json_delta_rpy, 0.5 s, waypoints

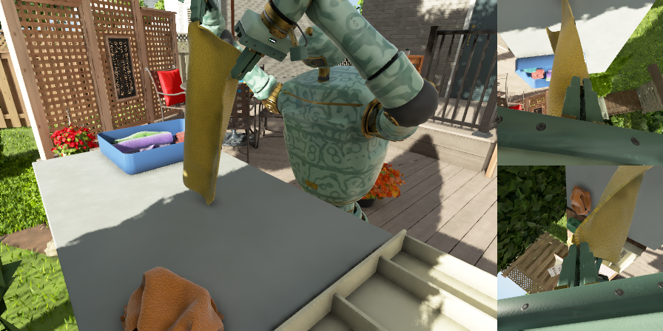R 589 -65 1287, 43 52 -73, -74 -26 -62, 3. L 584 96 1174, 21 -64 -74, 95 -6 32, 3. Base. Camera 975 620 1232, -58 -72 -39, -78 62 1

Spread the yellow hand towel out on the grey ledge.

{"right": {"position": {"x": 17.4, "y": -15.1, "z": -11.3}, "rotation": {"roll": 14.9, "pitch": 9.3, "yaw": 0.9}, "grip": 0.00}, "left": {"position": {"x": 15.1, "y": 21.6, "z": 46.6}, "rotation": {"roll": 12.5, "pitch": -10.3, "yaw": 6.7}, "grip": 0.00}, "base": {"forward": 0.0, "left": -0.1, "turn_left": 0.0}}
